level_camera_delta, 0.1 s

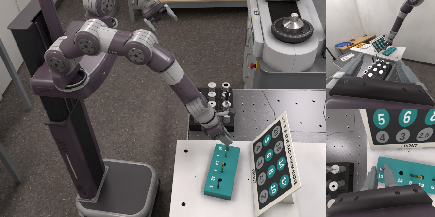R 157 1031 878, 50 87 3, 5 0 -100, 22. L -58 813 1363, 47 14 -87, -85 33 -41, 94. Camera 1124, -6 70 72, 100 8 0

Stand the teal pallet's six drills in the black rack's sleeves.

R500509500500500500500 L500500500
